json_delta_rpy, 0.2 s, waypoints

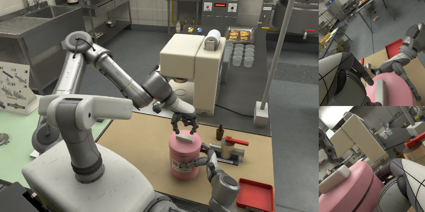R 484 -34 112, 1 97 -26, 100 -1 0, 104, tips 7 -26 126, 25 103 136, 7 102 136, -11 101 132. L 471 -12 226, -1 1 -100, -57 82 2, 23, tips 14 -23 134, 16 -78 135, 7 -47 80, -11 -44 71. Base. Camera -130 -356 854, 64 49 -59, 59 -81 -4

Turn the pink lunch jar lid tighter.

{"right": {"position": {"x": 0.0, "y": -0.2, "z": 0.0}, "rotation": {"roll": -0.2, "pitch": 0.1, "yaw": 0.5}, "grip": 0.95, "thumb": {"thumb_x": -6.9, "thumb_y": 19.3, "thumb_z": 5.1}, "index": {"index_x": -1.6, "index_y": -23.7, "index_z": -0.1}, "middle": {"middle_x": -0.6, "middle_y": -19.6, "middle_z": -1.4}, "ring": {"ring_x": -0.2, "ring_y": -5.4, "ring_z": 0.1}}, "left": {"position": {"x": -0.4, "y": -2.0, "z": 0.6}, "rotation": {"roll": -0.4, "pitch": -0.5, "yaw": 28.5}, "thumb": {"thumb_x": 0.0, "thumb_y": 0.4, "thumb_z": 0.2}, "index": {"index_x": -0.1, "index_y": 0.4, "index_z": 0.0}, "middle": {"middle_x": 0.0, "middle_y": -0.1, "middle_z": 0.2}, "ring": {"ring_x": 0.0, "ring_y": -0.3, "ring_z": -0.8}}, "base": {"forward": 0.2, "left": 0.9, "turn_left": 0.0}}
